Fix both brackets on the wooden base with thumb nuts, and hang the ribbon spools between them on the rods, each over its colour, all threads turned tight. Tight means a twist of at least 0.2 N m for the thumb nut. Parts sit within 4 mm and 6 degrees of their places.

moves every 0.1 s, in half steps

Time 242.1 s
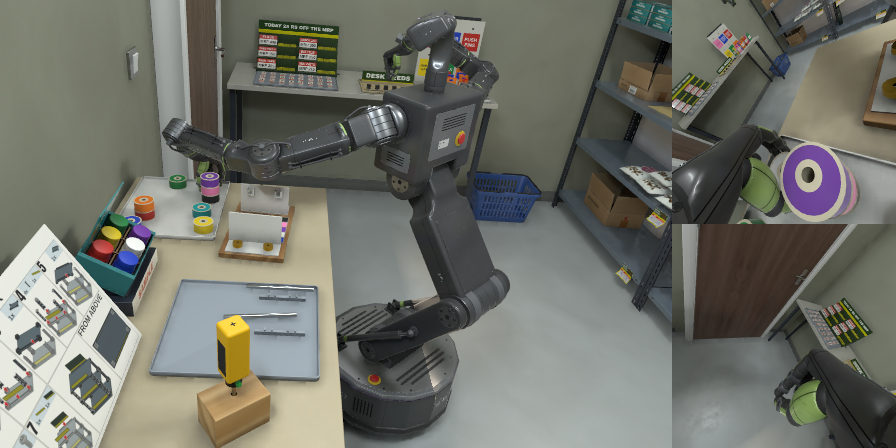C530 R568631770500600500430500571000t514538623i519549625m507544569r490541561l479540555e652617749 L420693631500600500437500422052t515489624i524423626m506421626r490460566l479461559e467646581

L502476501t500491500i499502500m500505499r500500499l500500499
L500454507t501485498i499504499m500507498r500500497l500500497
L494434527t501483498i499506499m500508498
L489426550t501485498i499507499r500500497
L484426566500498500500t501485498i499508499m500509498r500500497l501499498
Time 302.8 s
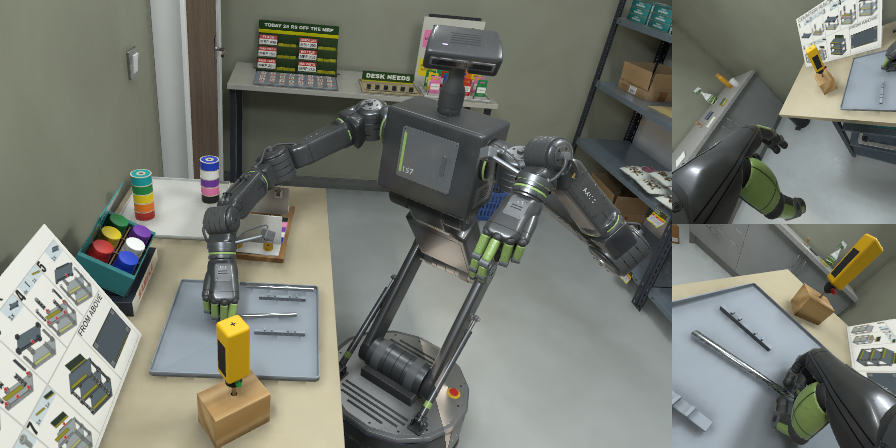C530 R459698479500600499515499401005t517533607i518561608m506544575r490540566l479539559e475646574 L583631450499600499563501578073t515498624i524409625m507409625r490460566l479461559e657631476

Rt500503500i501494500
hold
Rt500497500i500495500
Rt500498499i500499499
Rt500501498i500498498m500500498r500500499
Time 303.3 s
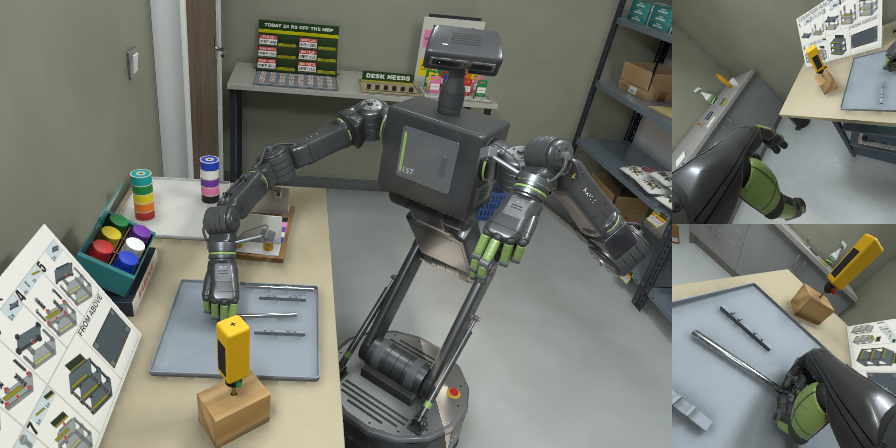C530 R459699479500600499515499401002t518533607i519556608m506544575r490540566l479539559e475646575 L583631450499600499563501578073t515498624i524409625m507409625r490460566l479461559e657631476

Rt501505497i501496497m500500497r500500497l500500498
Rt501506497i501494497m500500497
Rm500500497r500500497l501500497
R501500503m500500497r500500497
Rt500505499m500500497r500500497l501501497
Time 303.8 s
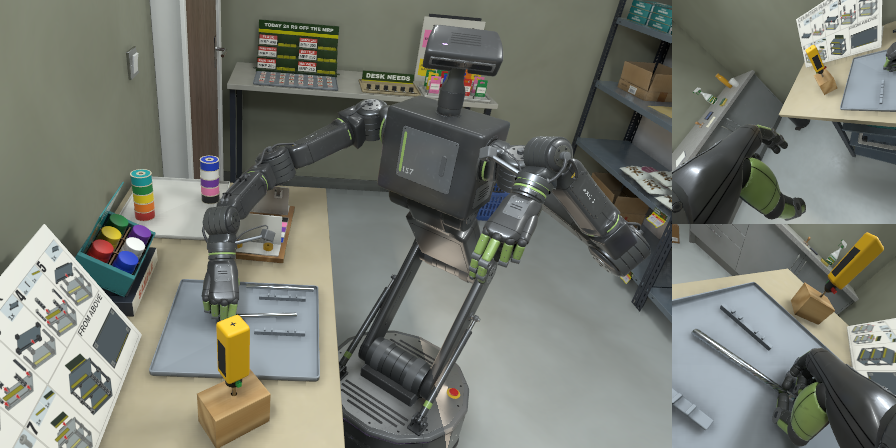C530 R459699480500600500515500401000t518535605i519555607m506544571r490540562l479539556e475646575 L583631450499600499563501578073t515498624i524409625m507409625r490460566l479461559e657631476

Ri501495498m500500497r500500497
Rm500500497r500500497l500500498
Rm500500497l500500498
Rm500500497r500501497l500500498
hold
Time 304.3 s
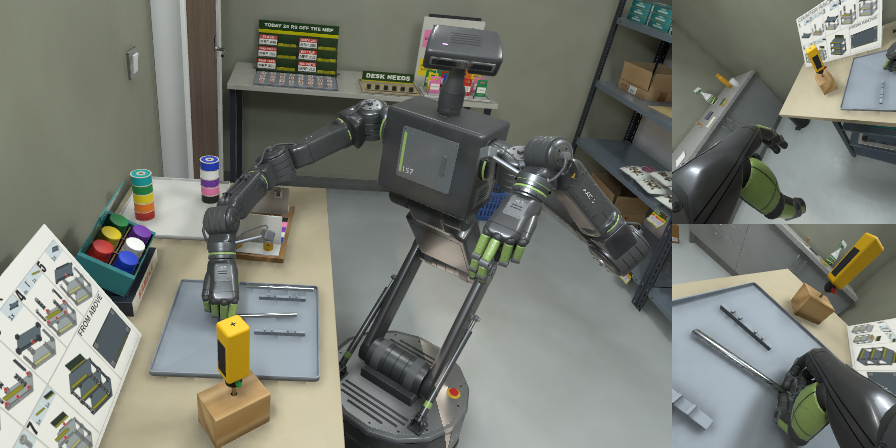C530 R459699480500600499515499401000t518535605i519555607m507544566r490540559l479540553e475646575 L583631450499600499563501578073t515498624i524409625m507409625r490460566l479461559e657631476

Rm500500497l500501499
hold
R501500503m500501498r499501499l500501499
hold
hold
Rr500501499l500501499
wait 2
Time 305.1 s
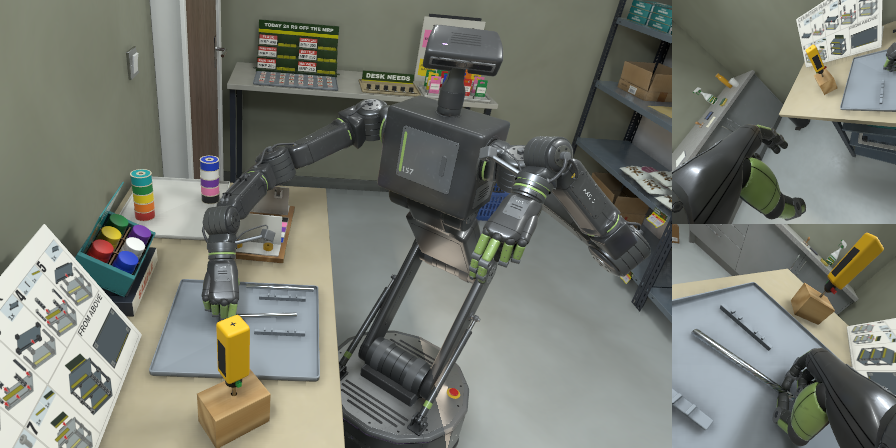C530 R459699480500600500515499401000t518535606i519555607m507545563r490542556l478542551e475646575 L583631450499600499563501578073t515498624i524409625m507409625r490460566l479461559e657631476

R501490503500498504500
R502478504501498510500
R505462503499498516500
R511450505496500521500t500506498i501494497r500501500
R517440506495500526500
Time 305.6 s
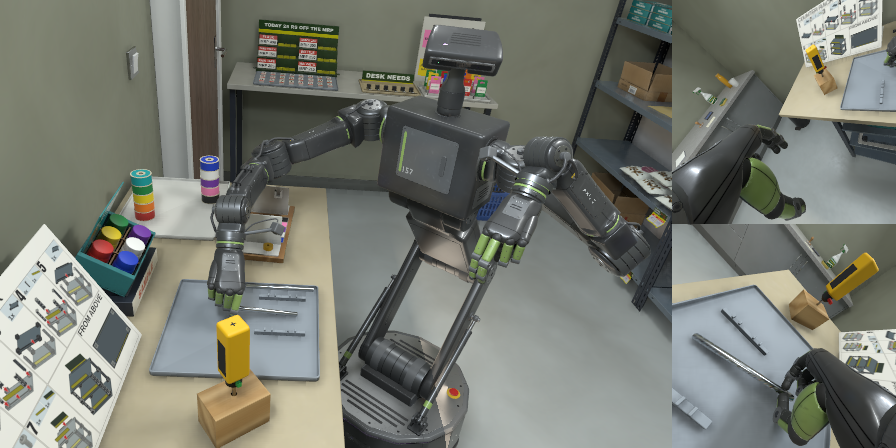C530 R460691480486599498516500401000t518536606i519555608m507545563r490543556l478542550e472643578 L583631450499600499563501578073t515498624i524409625m507409625r490460566l479461559e657631476

R523438505496500528500
R527438506496500528500
R532442509496500528500
R540444509495500530500
R542446508495500530500
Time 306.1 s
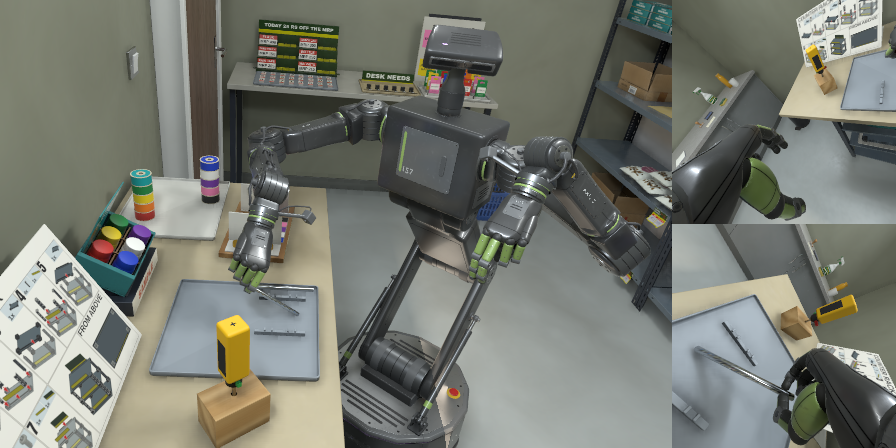C530 R467675481460591494516500401000t518536606i519555608m507545563r490543556l478542550e468636582 L583631450499600500563501578073t515498624i524409625m507409625r490460566l479461559e657631476

R548452510496500528500
R553456510495500530500
R556464513497500531500
R558468514497500531500e510480478
R561474513498500529500e515482469
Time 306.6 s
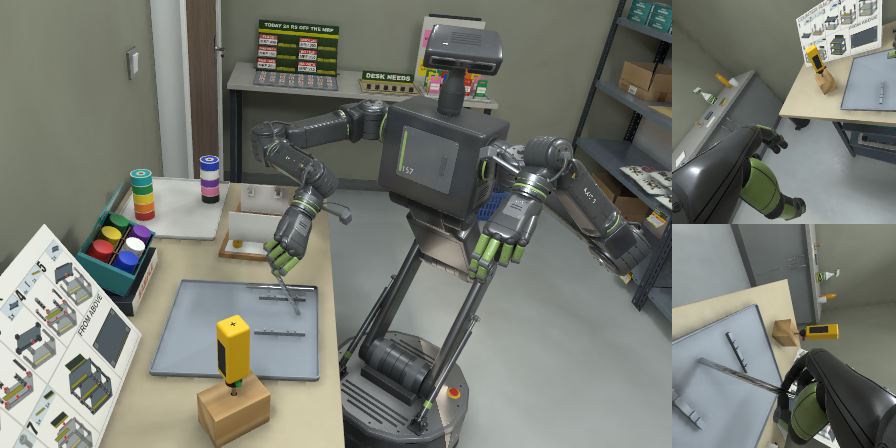C530 R481664483436576490516500401000t517536606i519555608m507545563r490543556l478542550e469631578 L583631450499600500563501578073t515498624i524409625m507409625r490460566l479461559e657631476

R562480511496500528500e517486466
R559488512497500527500e520494465
R550490511496500524500
R540494509497500519500
R528496508499500513500
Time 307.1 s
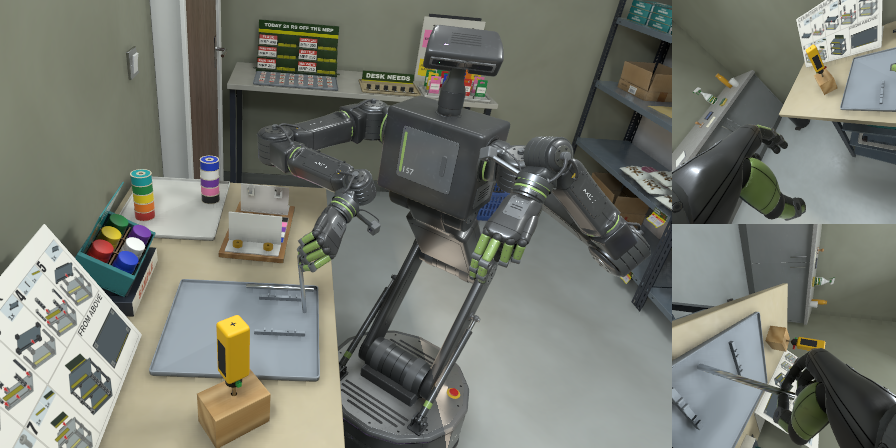C530 R495661485421560488516500401000t517536606i519555608m507545563r490543556l478542550e475629569 L583631450499600499563501578073t515498624i524409625m507409625r490460566l479461559e657631476

R514480504500504507500
R503460502501508503500
R502436501500512500500
R499420502501516498500
R499410502500518500500
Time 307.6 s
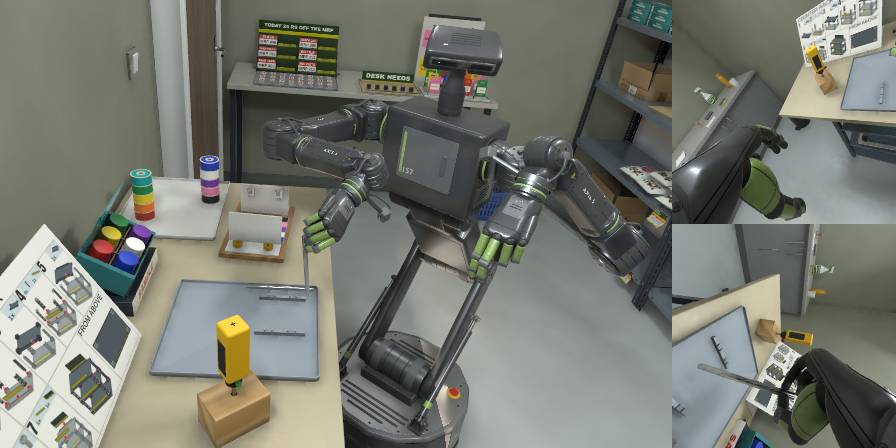C530 R495646485419558496505501400000t517536606i519555608m507545563r490543556l478542550e478623564 L583631450499600499563501578073t515498624i524409625m507409625r490460566l479461559e657631476

R497408505500518500500e519444481
R487410513500520500500
R474416521500524500500e509438501
R457432537500524500500e500438514
R445448548500524500500e487456527
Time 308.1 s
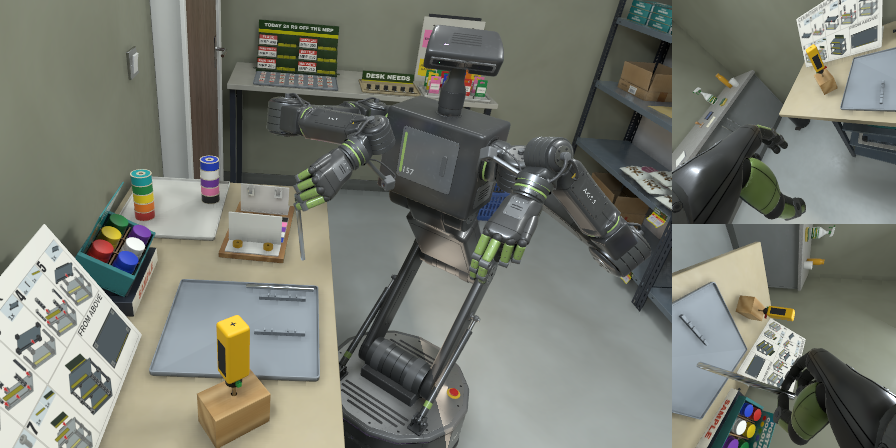C530 R489626491420558513485501401000t517536606i519555608m507545563r490543556l478542550e481607564 L583631450499600499563501578073t515498624i524409625m507409625r490460566l479461559e657631476

R435470556500522500500e478468538
R433484559499520502500e475458550
R432494561500520500500e473462556
R432496561500518500500e472480554
R430498560500518500500e474484555
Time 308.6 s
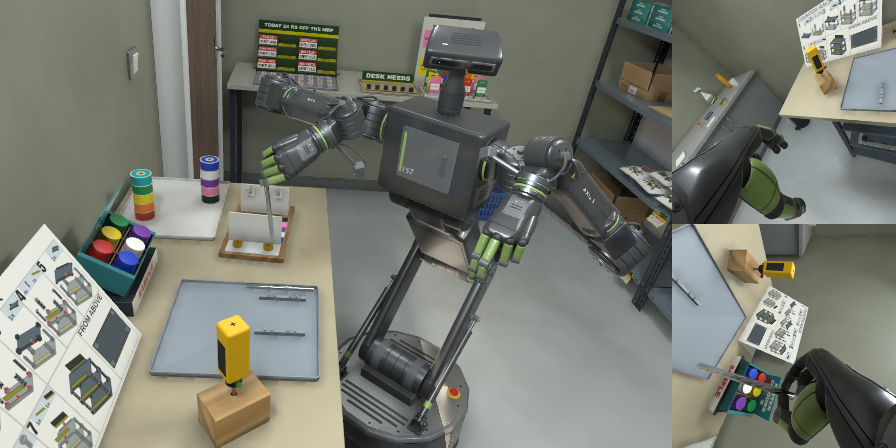C530 R470623507423558527467500406000t517536606i519555608m507545563r490543556l478542550e473599578 L583631450499600500563501578073t515498624i524409625m507409625r490460566l479461559e657631476

R430498560500518500500e476486556
R432496561500518500500e477496554
R432498561500518500500e479504551
R432498561500520500500
R432496561500520500500
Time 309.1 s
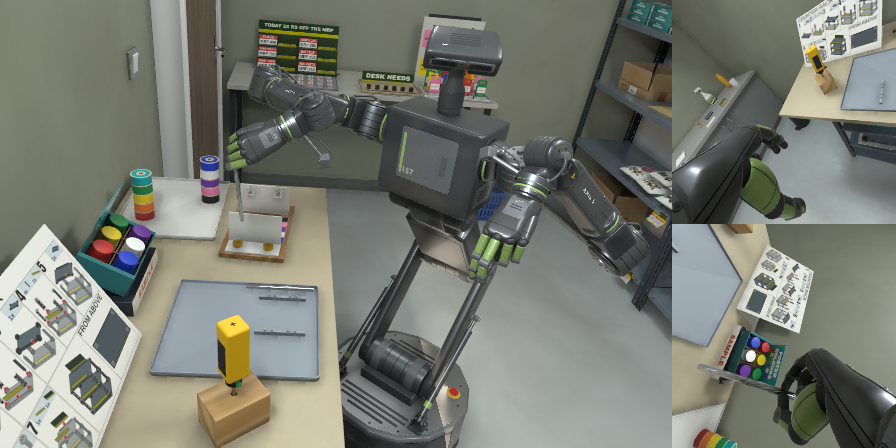C530 R452623524429558540451500413000t517536606i519555608m507545563r490543556l478542550e467598593 L583631450499600499563501578073t515498624i524409625m507409625r490460566l479461559e657631476

R430498560502520501500
R430500560503520502500
R430498560503522502500e490504541
R430496560503522502500
R430498560505524503500
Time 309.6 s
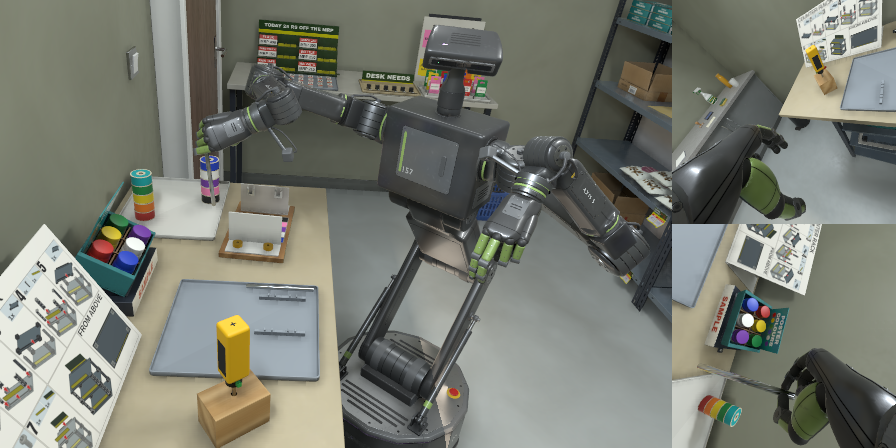C530 R433623540438556555434502425000t517536606i519555608m507545563r490543556l478542550e463600604 L583631451499600499563501578073t515498624i524409625m507409625r490460566l479461559e657631476

R431500558507526504500
R431498558506526506500
R430498560506526506500e497502519
R430498560507526504500
R431498558508526505500
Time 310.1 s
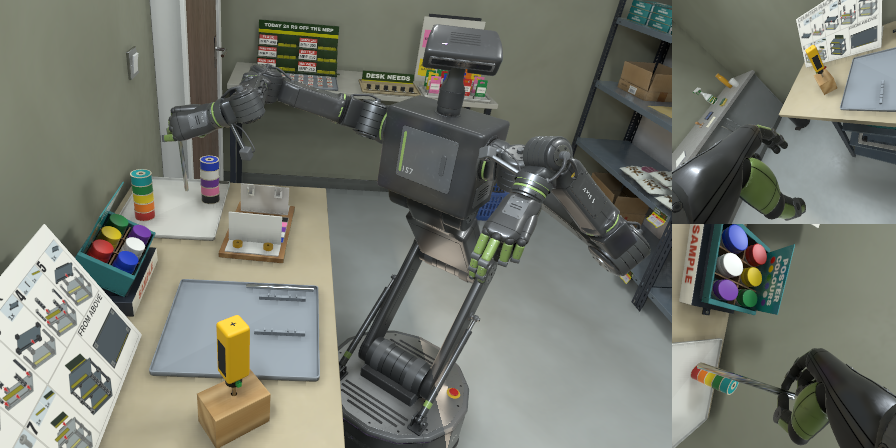C530 R414623556452550572418503443000t517536606i519555608m507545563r490543556l478542550e462602610 L583631451499600499563501578073t515498624i524409625m507409625r490460566l479461559e657631476

R431500558508526505500
R430498560508526505500
R430498560507528504500
R431500558506526506500e500502488
R431498558507526507500e502502482
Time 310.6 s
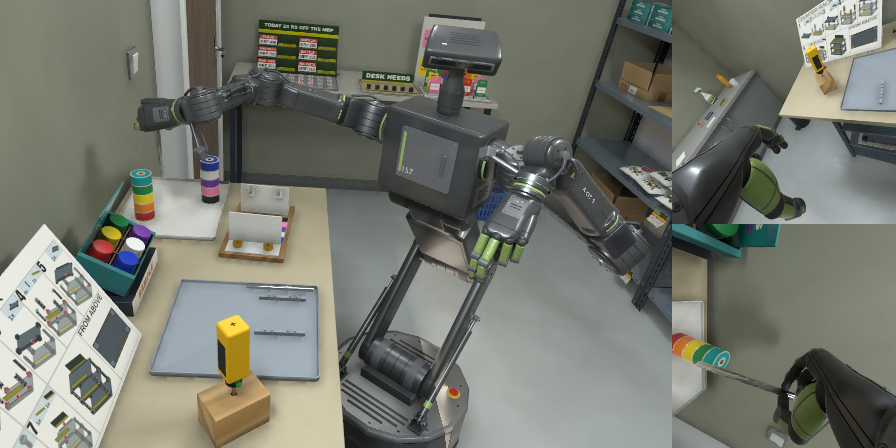C530 R396623573471542586406503467000t517536606i519555608m507545563r490543556l478542550e462604609 L582631451499600499563501578073t515498624i524409625m507409625r490460566l479461559e657631476

R434496557508526505500e504506476
R441498550507522504500e502508468
R451500542505518503500
R466502530504512505500
R481506519502506504500
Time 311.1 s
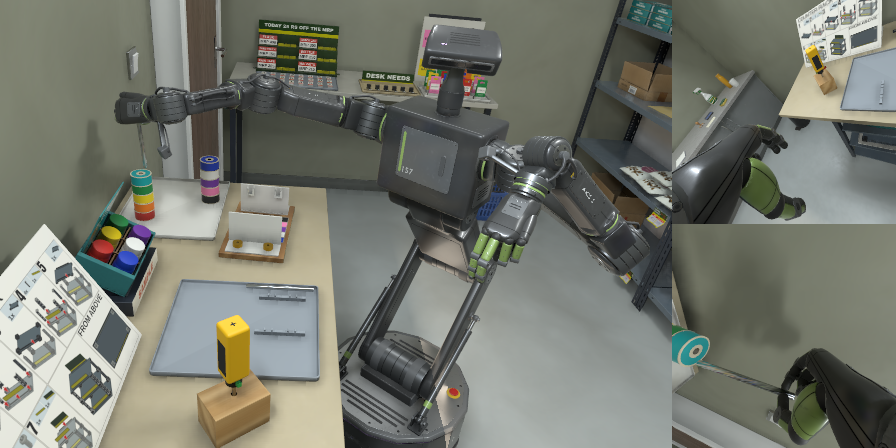C530 R383624585486536592401501484000t517536606i519555608m507545563r490543556l478542550e462606602 L582631451499600499563501578073t515498624i524409625m507409625r490460566l479461559e657631476

R492504509
R499500502500500500500
hold
hold
hold
hold
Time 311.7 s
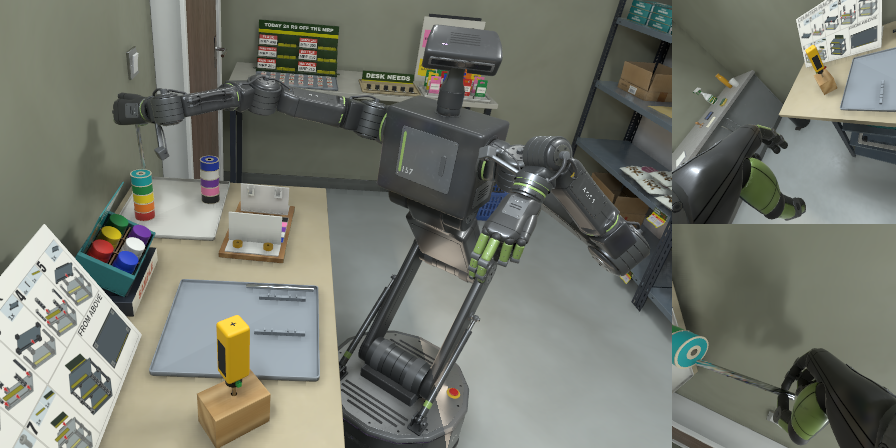C530 R382624585486536592401501485000t517536606i519555608m507545563r490543556l478542550e462607601 L582631451499600499563501578073t515498624i524409625m507409625r490460566l479461559e657631476

R504496500
hold
hold
hold
Rt501505497i501493496l501499502
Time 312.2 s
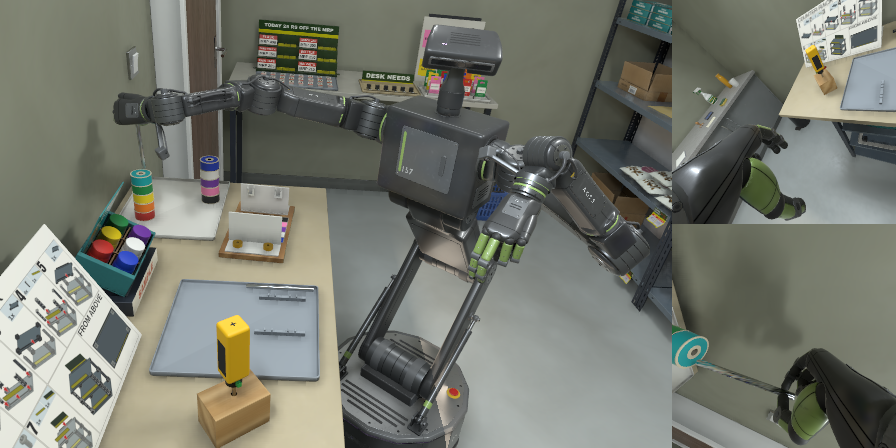C530 R382624585486536592401501485000t517536606i519555608m507545563r490543556l478542550e462607601 L582631451499600499563501578073t515498624i524409625m507409625r490460566l479461559e657631476

R502498501
hold
Rl501499501
hold
Rl501499501
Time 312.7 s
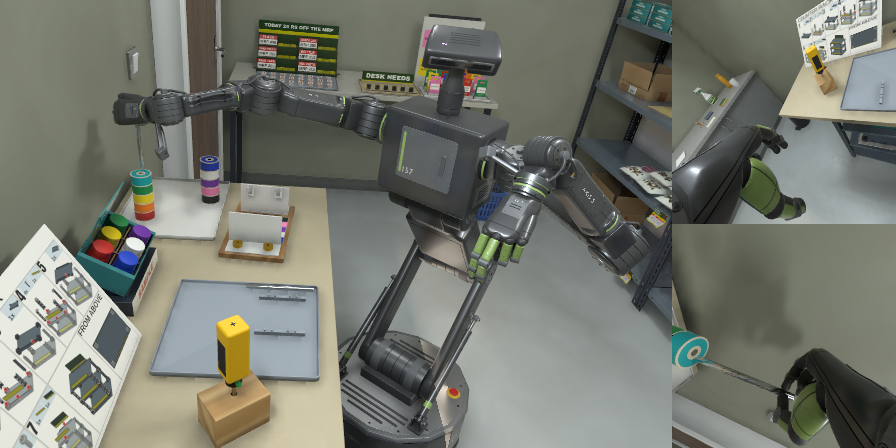C530 R382624585486536592401501485000t518535606i519555608m507545563r490543556l479540552e462607601 L582631451499600499563501578073t515498624i524409625m507409625r490460566l479461559e657631476

hold
hold
hold
R502498504494500501500
R500500504490500501500
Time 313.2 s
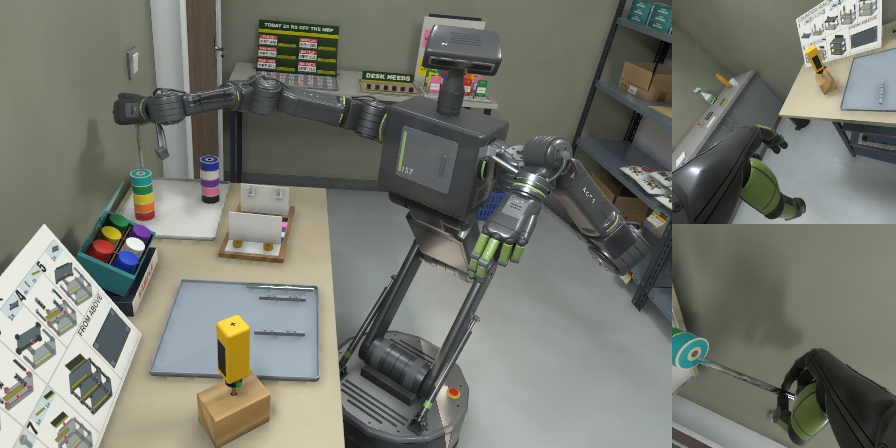C530 R382625585486539591401500485000t518535606i519555608m507545563r490543556l479540553e462607602 L582631451499600499563501578073t515498624i524409625m507409625r490460566l479461559e657631476

R498500506490500501500
R498500506493500500500
hold
hold
R503496502499500502500
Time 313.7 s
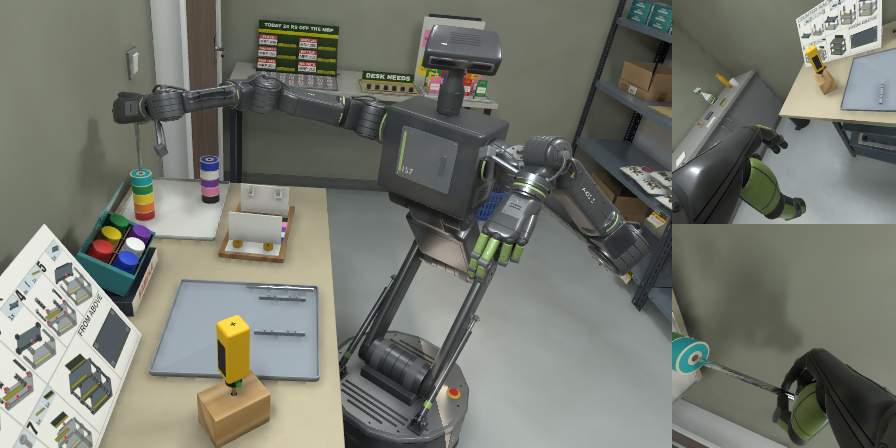C530 R381625585486542589401499485000t518535606i519555608m507545563r490543556l479540553e462607603 L582631451499600499563501578073t515498624i524409625m507409625r490460566l479461559e657631476

hold
hold
hold
hold
R502500501
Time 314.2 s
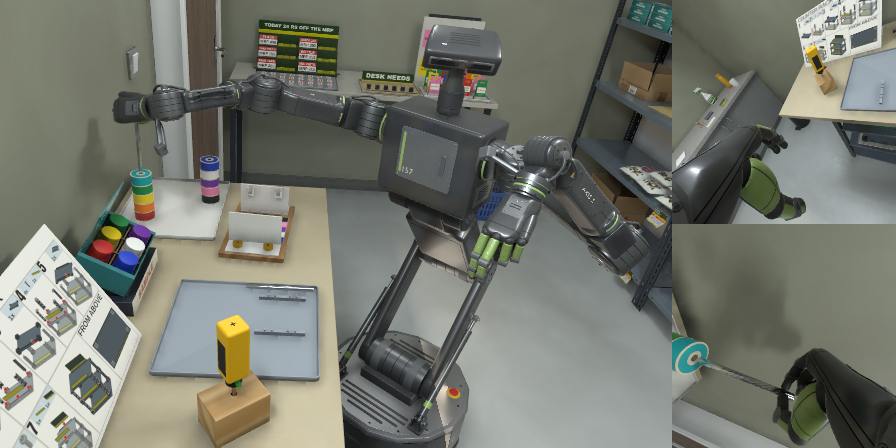C530 R381625585486543589401499485000t518535606i519555608m507545563r490543556l479540553e462607603 L582631451499600499563501578073t515498624i524409625m507409625r490460566l479461559e657631476

R502502501504500500500
R502504501
R502506501504500500500
R502506501
R502506501502500501500
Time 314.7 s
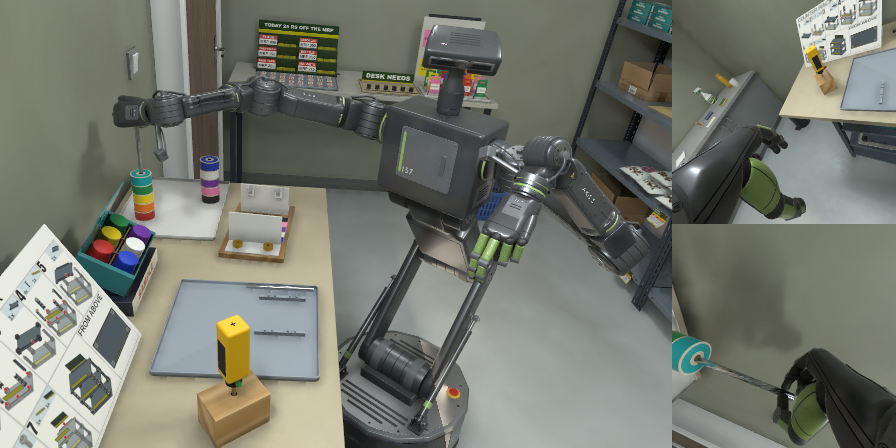C530 R381627585485539591401499485000t518535606i519555608m507545563r490543556l479540553e462608603 L582631451499600499563501578073t515498624i524409625m507409625r490460566l479461559e657631476

R503504502
R503504502
R501496503
hold
hold
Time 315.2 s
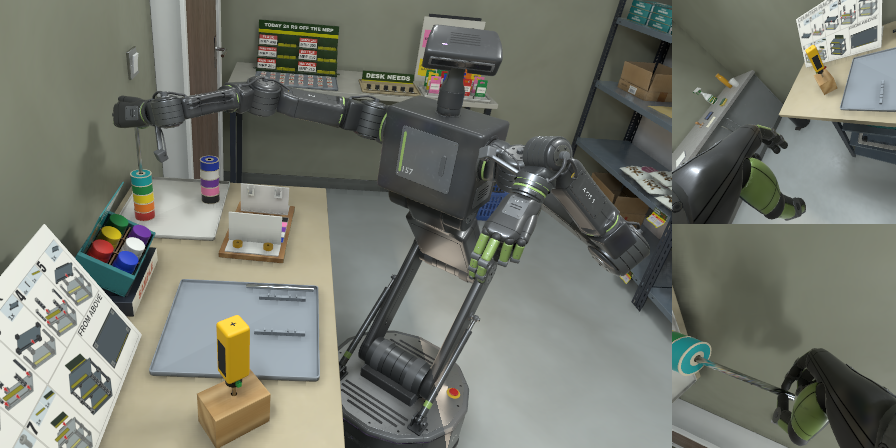C530 R381627585485539591401499485000t518535606i519555608m507545563r490543556l479540553e462608602 L582631451499600499563501578073t515498624i524409625m507409625r490460566l479461559e657631476

hold
hold
hold
R503492502
R503488502
hold
